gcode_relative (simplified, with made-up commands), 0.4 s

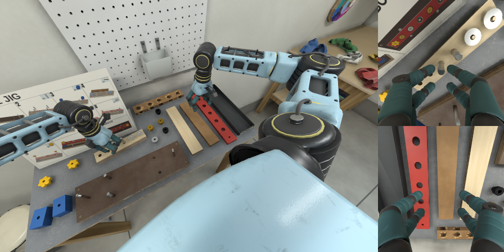R 412 -373 121, 0 0 -100, 16 99 0, 63, tips 19 -40 131, 19 40 131, -19 40 131, -19 -39 131. L 510 44 59, 0 0 -100, -77 -64 0, 20, tips 19 18 131, 19 -18 131, -19 -19 131, -19 18 131. Base. Camera 109 -48 577, 43 -37 -82, -64 -76 0

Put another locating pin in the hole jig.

T1 G91 G1 X0.0 Y0.0 Z0.0 A0.0 B0.0 C0.0 S63.2
T2 G91 G1 X0.0 Y0.0 Z0.0 A0.0 B0.0 C0.0 S4.8
T2 M100 (thumb) 0.0 -5.4 0.0
T2 M100 (index) 0.0 4.7 0.0
T2 M100 (middle) 0.0 3.9 0.0
T2 M100 (ring) 0.0 -3.9 0.0
